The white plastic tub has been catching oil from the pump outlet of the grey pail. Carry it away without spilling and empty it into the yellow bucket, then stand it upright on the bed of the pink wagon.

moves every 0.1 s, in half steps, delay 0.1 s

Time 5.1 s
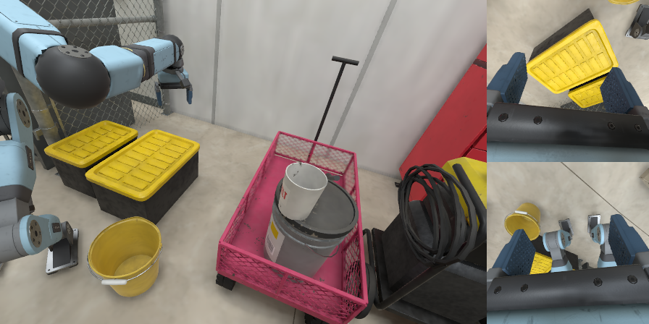C536 R341574248500600500409500458094e241528245 L446588450500600500409500458094e430538351

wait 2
L506500501504504501500
L514498500508512501500e493502491
L525498498512520502500e490500484
L535496497516526500500e487504482
L547492497522532501500e482506475
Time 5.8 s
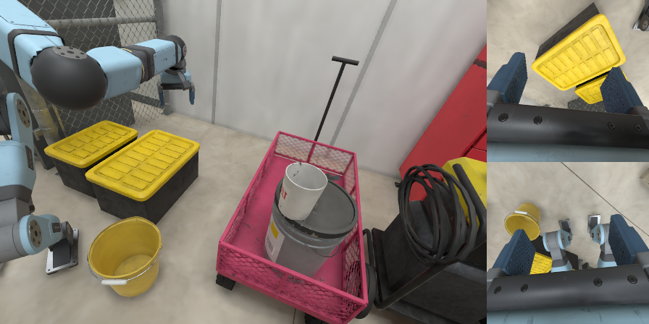C536 R341574248500600500409500458094e241528245 L450588450500600507405502469094e428539348

L558490493528540502500e476508470
L571486485532550503500e469510463
L583480476538556504500e464512460
L597472464542562502500e460512457
L609466448546568503500e456510455
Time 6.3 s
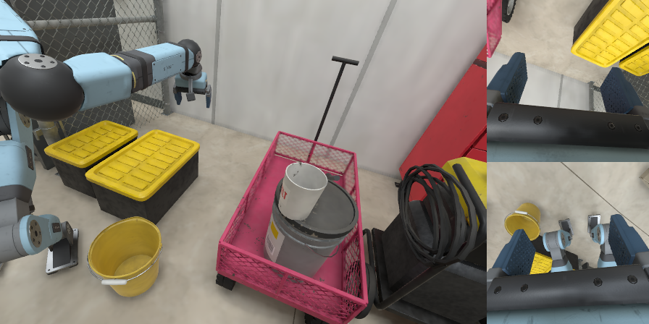C536 R341574248500600500409500458094e241528245 L469583445507593536401502515094e420541338

L621460426552574502500e447516451
L629452401557578501500e439516448
L633440375561582497500e437514450
L635424361568580494500e440520458
L633398373575572483500e459530479
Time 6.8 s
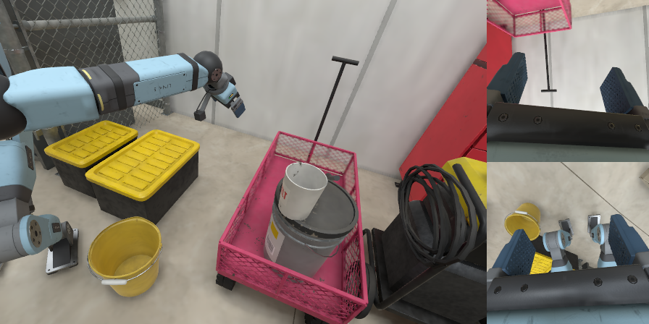C536 R341574248500600500409500458094e241528245 L503569419544566561435475572094e405545326

L631364415580558470500e490544513
L624322469582542454500e528560553
L611296501584534444500
L590294492584534444500
L571306458585538446500
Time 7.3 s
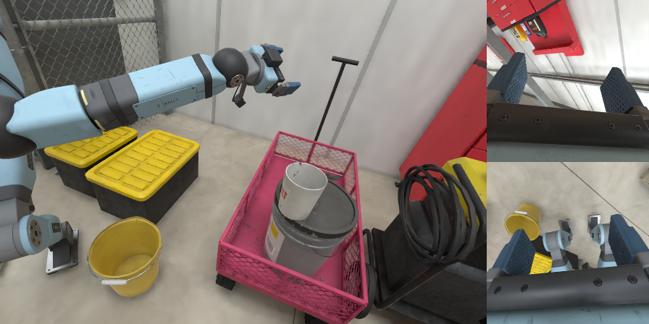C536 R341574248500600500409500458094e240528245 L536525404582492557451438561094e413560341

L553332417588542453500e561556629
L540370383591546461500e556546636
L530418357594552470500e550532637
L518470343596554481500e545518639
L510524344599552491500e539508638
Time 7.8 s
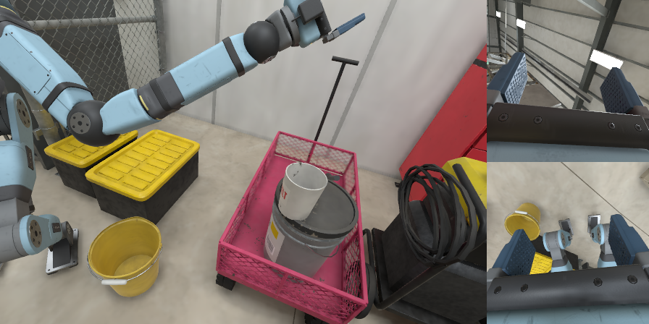C536 R341574248500600500409500458094e241528245 L549490374579440487443421523094e428569376

L502570357599552499500e536492633
L494598382596548507500e536476623
L484602410593544512500
L477594438588538520500
L477586466583530529500
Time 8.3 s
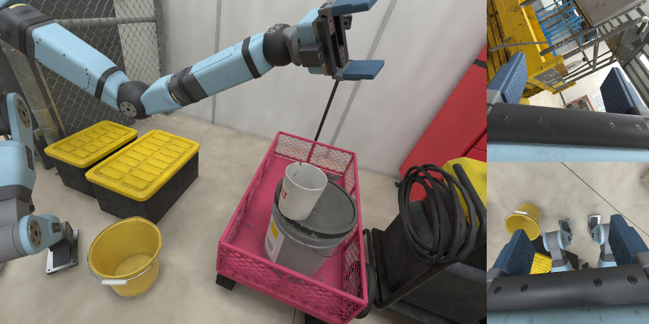C536 R341574248500600500409500458094e241528245 L547512341557489418446420474094e437562406

L482582497575518540500
L487576530570504545500
L493570558566494547500
L494560578560484544500
L496552592557476539500
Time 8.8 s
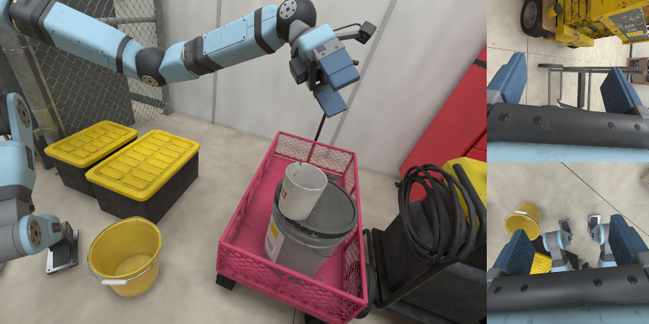C536 R341574248500600500409500458094e241528245 L543533346539561432472437427094e443544421

L497542599551472534500
L495530600546470529500
L493520596540470527500
L492512590535472522500
L492506578530474517500e501468522
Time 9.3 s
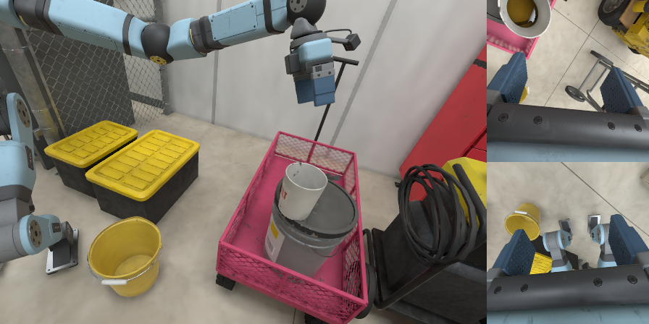C536 R341574248500600500409500458094e241528245 L542542373529593476510473404094e445533428

L492504566524478512500e503470521
L494500552519482509500e500480514
L495500534513488506500
L497498518508494503500
L499500506
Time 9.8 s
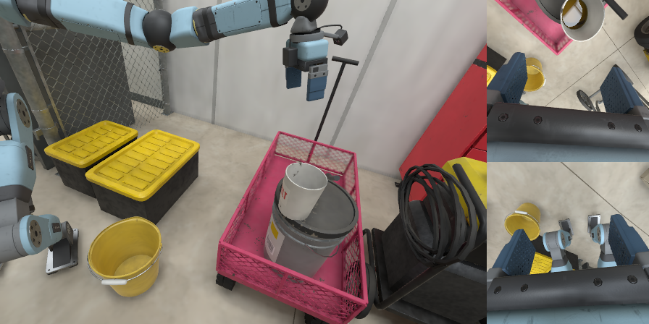C536 R341574248500600500409500458094e241528245 L540543388522597499528492404094e445528432

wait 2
L500500500
hold
R500504500 L500504500
R500514500e500514500 L500514500e500512500
R500526500e500526500 L500526500e500526498
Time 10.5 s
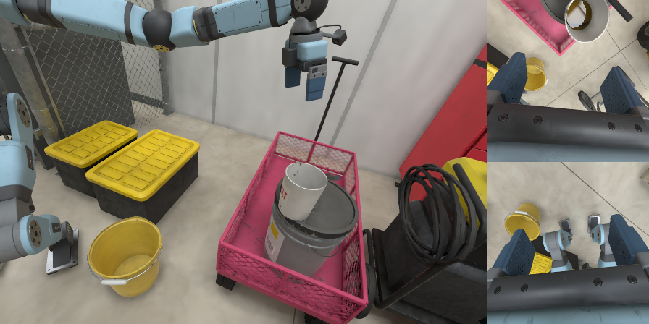C536 R341575248500600500409500458094e241529245 L540544388522598499529493404094e445529432

R500538500e500534500 L500538498e500534500
R500546500e500540500 L500548498e499536504
R500544500e500542500 L500544502e500538502
R500534500e500536500 L500534502e500536500
R500534500e500534500 L500534500e500534500
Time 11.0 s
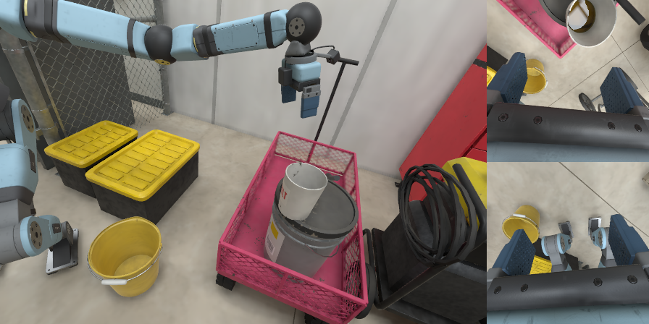C536 R341587248500600500409500458094e241539245 L540555388522598499529493404094e445539432

R500534500e500534500 L500534500e500534500
R500534500e500534500 L500534500e500534500
R500534500e500534500 L500534500e500534500
R500534500e500534500 L498534500e500534500
R500530500e500530500 L500530500e500532500
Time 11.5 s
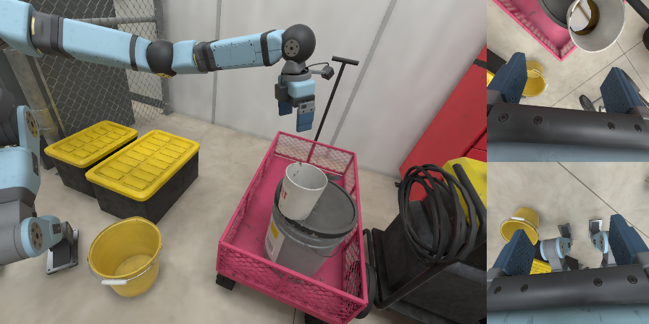C536 R341596248500600500409500458094e241549246 L540565388522598499529493404094e445548432

R500532500e500532500 L500532500e500532500
R500532500e500532500 L500530500e500532500
R500532500e500534500 L500532500e500534498
R500530500e500532500 L500532500e502534498
R500536500e500536500 L500536500e500536500
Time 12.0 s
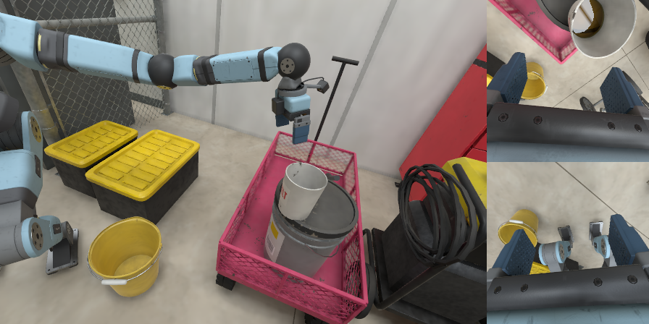C536 R341605248500600500409500458094e241558245 L540574388522598499528493404094e445557432

R500536500e500536500 L500536500e500536500
R500534500e500534500 L500534500e500534500
R500528500e500530500 L500528500e500532498
R500516500e500522498 L500516500e503526496
hold
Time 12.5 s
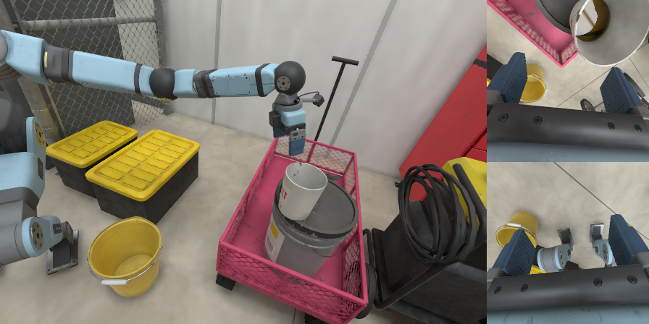C536 R341613248500600500409500458094e241566245 L540582388522598499529493404094e445566432

hold
hold
hold
hold
L508508499500500500490
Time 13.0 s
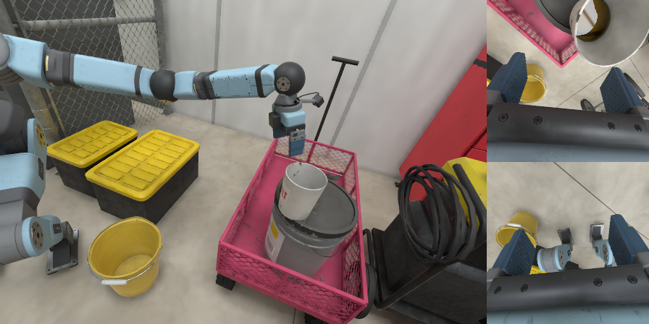C536 R341613248500600500409500458094e241567245 L540582388522598499529493404094e445567432

L520518499500500500469
L533534497
L543544499500502500466
L541552498
L535558497
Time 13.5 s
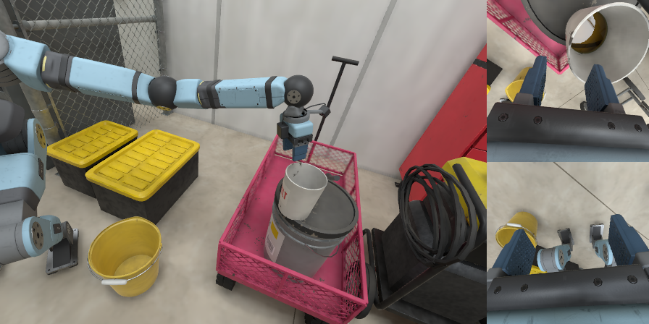C536 R341613248500600500409500458094e241567245 L549591388521598499528493404050e447569420

L524554500
L516546502
L510532504
L504520501
L502510500
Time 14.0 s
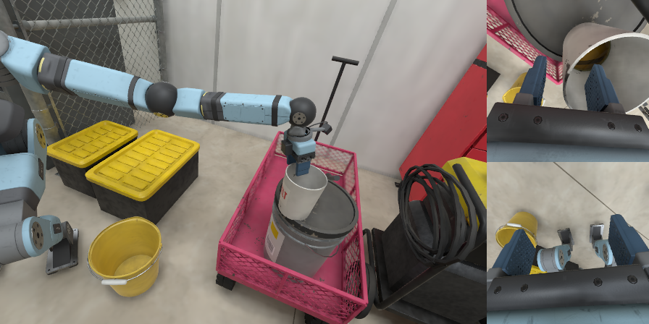C536 R341613248500600500409500458094e241567245 L553602388522598499528493404050e447571414

L500504502500502500500
hold
L500500500500500500460
L500500498500500500460
L500500500500500500460
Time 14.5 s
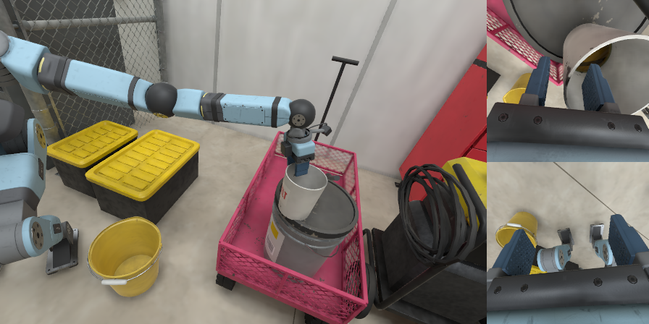C536 R341613248500600500409500458094e241567245 L553603388522598499527493404021e447571414

L500500500500500500479
hold
hold
L498500500
L493492503
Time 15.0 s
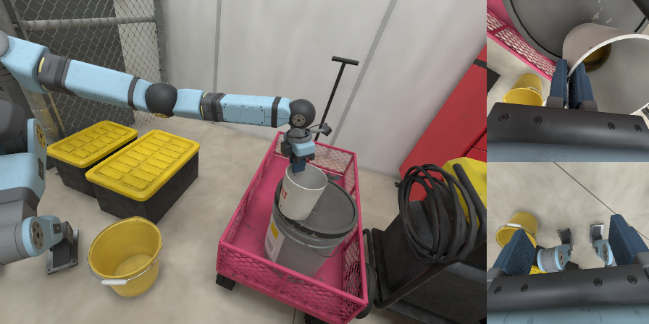C536 R341613248500600500409500458094e241567245 L553603388522598499527493404007e447571415

L487482508
L474466514
L463456519
L463460517
L472472510
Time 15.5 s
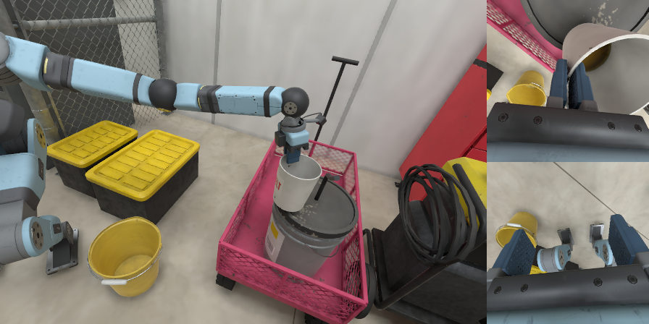C536 R341613248500600500409500458094e241567245 L546595391522598499527493404007e445571429

L487486504
L496494501
hold
hold
L491500503500502500500
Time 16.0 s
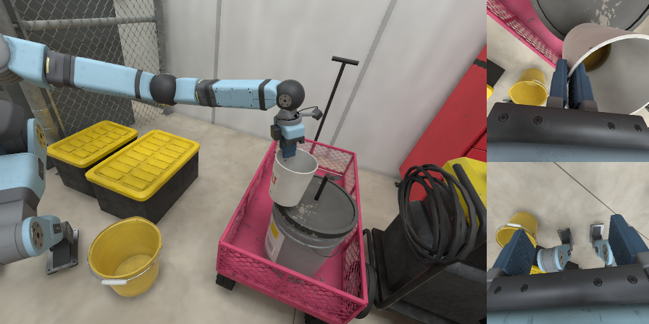C536 R341613248500600500409500458094e241567245 L544593392522598499527493404007e444570432

L481502503500506500500
L473500502498510500500
L470500499498512500500e488496541
L468500499500514500500e485516530
L460504500500516500500e482546524
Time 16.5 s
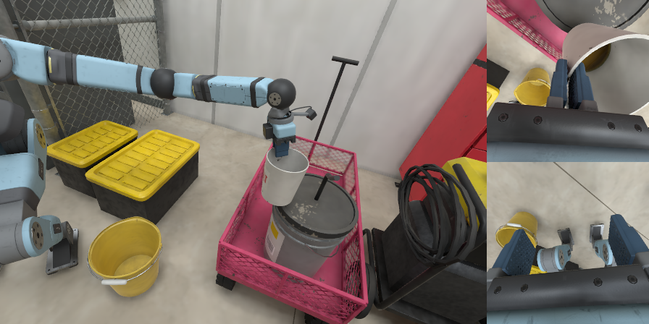C536 R341613248500600500409500458094e241566245 L537593392522598497517493402007e441569442

L445506504500522500500e474570524
L432508506500526500500
L420512506500530502500e463572533
L411518502500534502500e456568538
L409522502500538500500e452568535
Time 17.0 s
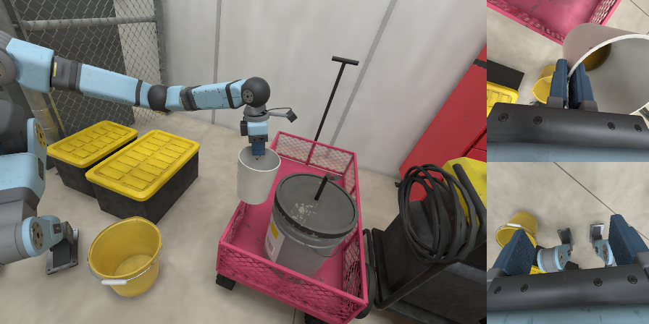C536 R341613248500600500409500458094e241566245 L517596393520598491491493401007e432589450

L409526502500538500500e450564533
L409532498500538502500e451542545
R500500500 L410536496500538502500e450530549
L412538494500538502500e449528545
L412544492498538502500e447532538
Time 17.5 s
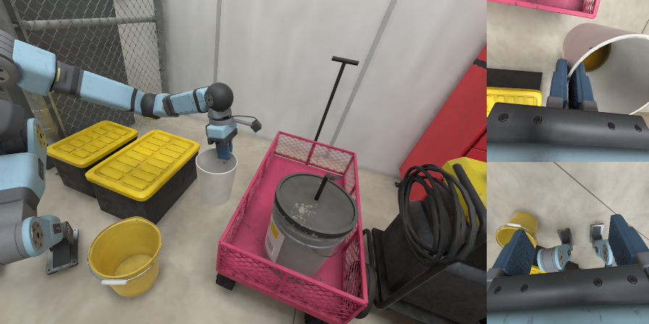C536 R341613248500600500409500458094e241566245 L492605394516598485456494410007e418601463

L414550491498538502500
L416554491500538500500
L417558489500540500500
L419560487498540500500
L423564486496538497500
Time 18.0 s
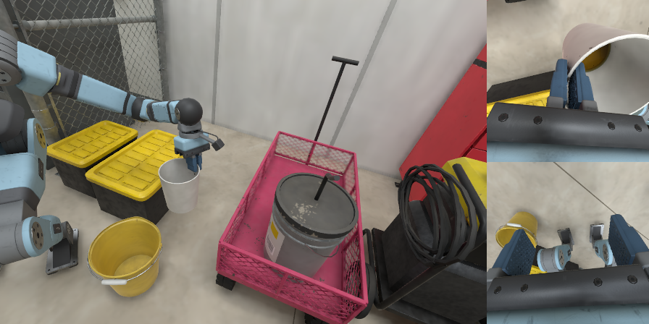C536 R341613248500600500409500458094e241567245 L470620392511597480427494432007e402610471

L425566486497536495500
L429566487497536493500
L431566487495536491500
L435568486494534489500
L439568487492534487500
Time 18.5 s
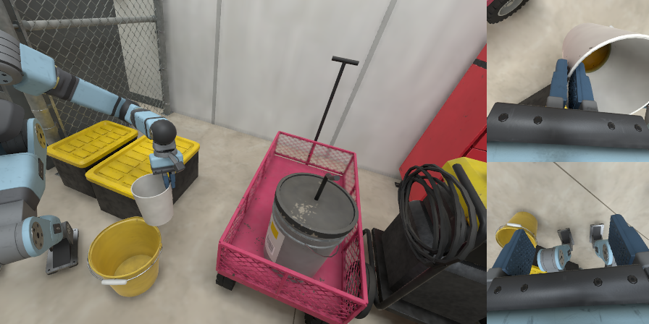C536 R341613248500600500409500458094e241567245 L450639388511596473408500461007e385616478

L441570487492534485500
L444572485495532483500
L446576485497532483500
L450580486498532484500
L453582487498532486500
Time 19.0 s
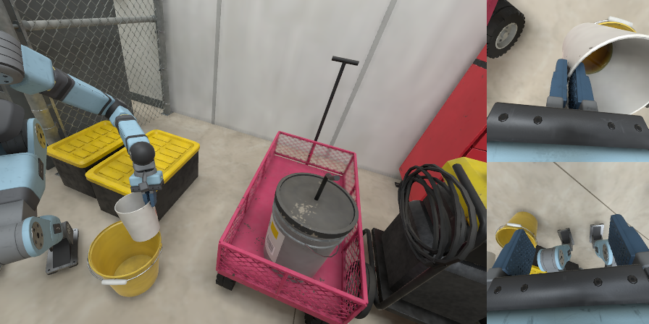C536 R341613248500600500409500458094e241567245 L435660384517592464401515491007e369619483

L457582487500532488500
L465572491502526490500
L473560492503520492500
L481542493503516494500
L488526496500510498500
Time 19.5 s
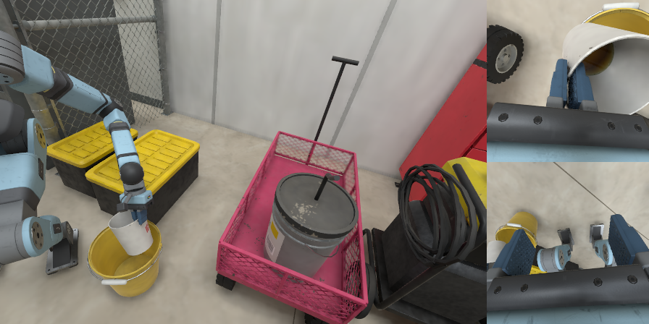C536 R341613248500600500409500458094e241567245 L426678382517591462404524514007e366620483

L494512499500504500500
hold
hold
L500494500497500495500
L500492502492500489500
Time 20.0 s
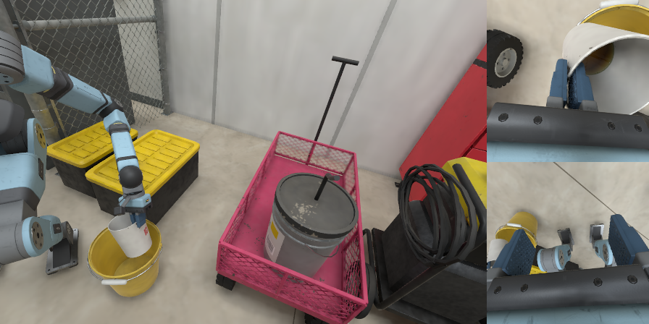C536 R341613248500600500409500458094e241567245 L426680381518590461405526516007e365619483

L497490504487500480500
L493486503482500473500
L491488505478500470500
L491492507478500470500
L489496508478500470500
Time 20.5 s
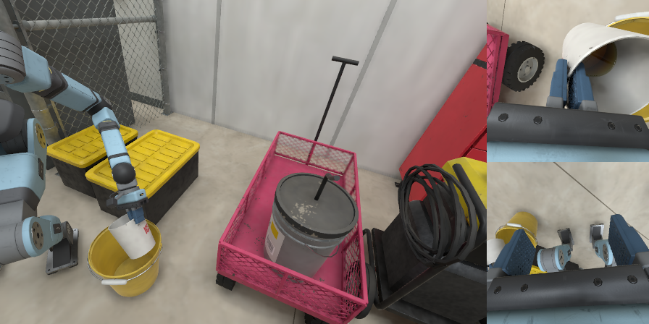C536 R341613248500600500409500458094e241567245 L424677383539575446414551509007e349619486

L487498508479500468500
L484504512479500468500
L482508513478500470500
L482510513478500470500
L482514513478500470500
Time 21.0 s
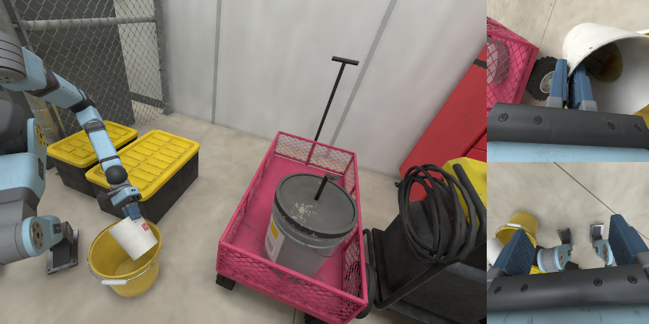C536 R341613248500600500409500458094e241567245 L420678386557547433433574496007e332619486

L482516511480500471500
L482516511480500473500
L482516511482500475500
L482514513483500477500
L482506511483500477500
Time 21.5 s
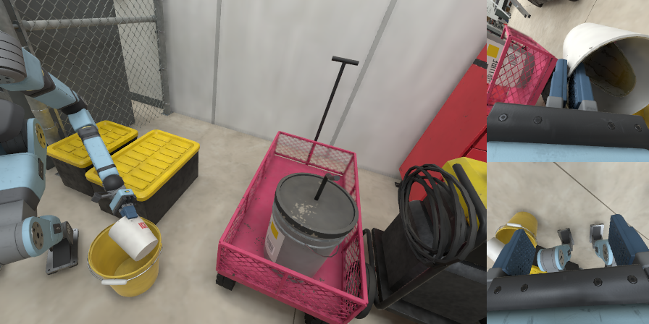C536 R341613248500600500409500458094e241567245 L415683389566518427454587481007e326620483

L484498512483500477500e491506493
L484492512485500477500e491504493
L482488511486500476500e489506492
L482488511484500475500e489508490
L482490513483500477500e492510489
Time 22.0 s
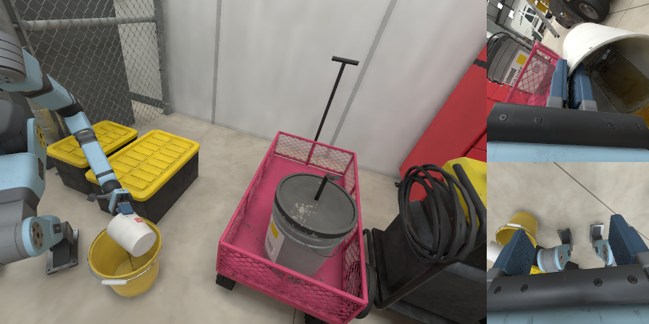C536 R341613248500600500409500458094e241567245 L410681392567492426474591467007e323622481

L482490511483500479500e494510487
L484492512485500479500
L486494512487500480500
L486494510487500482500
L487496508487500482500
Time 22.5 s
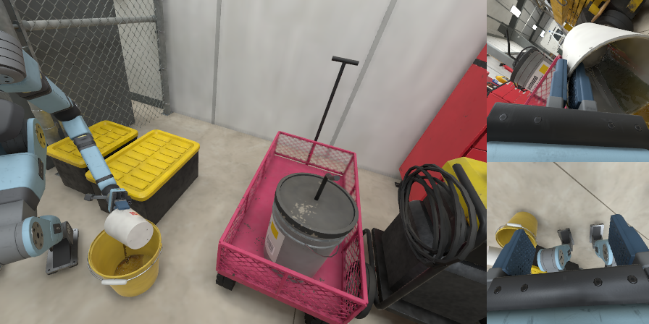C536 R341613248500600500409500458094e241566245 L405679396563469429492588454007e321625477

L486498510487500482500
L486498510487500482500
L487498508487500480500
L486498510487500480500
L486500510487500482500
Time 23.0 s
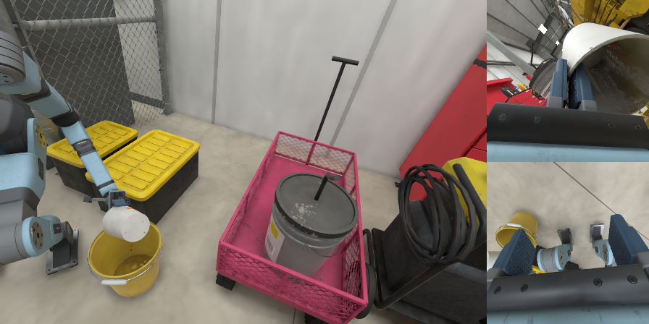C536 R341613248500600500409500458094e241566245 L402678398555449434507582443007e322630473

L487502508487500482500
L489502506487500482500
L491502507490500486500
L493500505493500491500
hold
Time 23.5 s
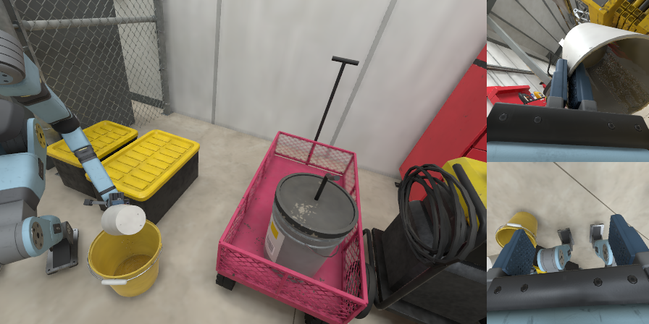C536 R341613248500600500409500458094e241566245 L399679400547436440518574435007e323634468

hold
hold
L500500500
hold
hold
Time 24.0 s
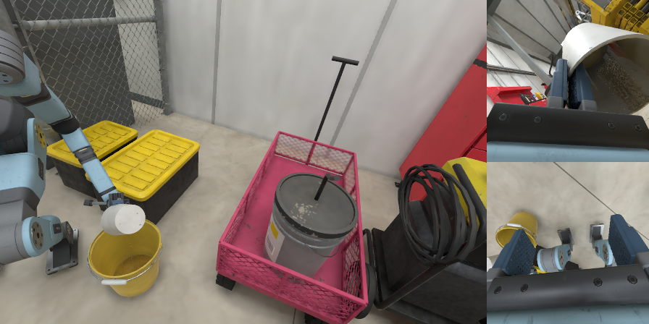C536 R341613248500600500409500458094e241566245 L399679400547436440518574435007e323634468

hold
hold
hold
hold
hold
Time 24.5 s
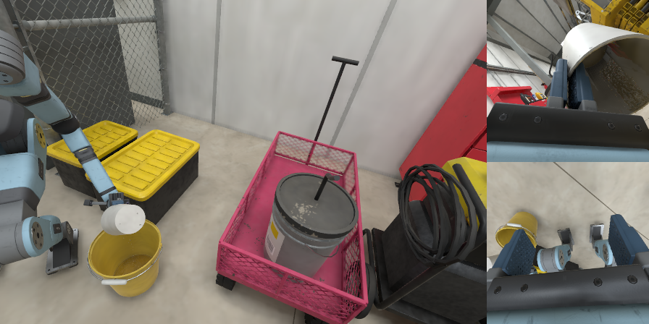C536 R341613248500600500409500458094e241566245 L399679400547436440518574435007e323634468

hold
hold
hold
hold
hold
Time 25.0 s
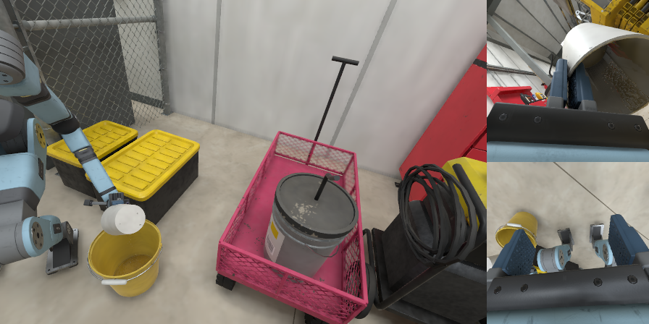C536 R341613248500600500409500458094e241566245 L399679400547436440518574435007e323634468

hold
hold
hold
hold
hold
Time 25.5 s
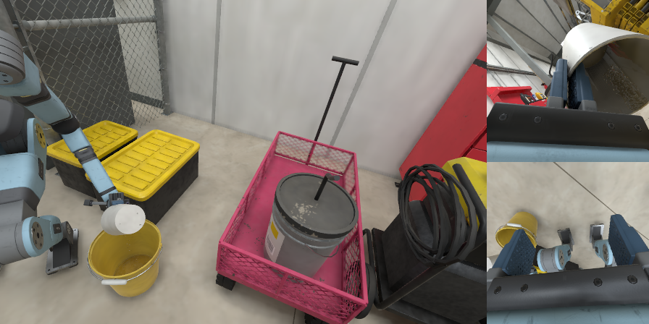C536 R341613248500600500409500458094e241566245 L399679400547436440518574435007e323634468

hold
hold
hold
hold
hold
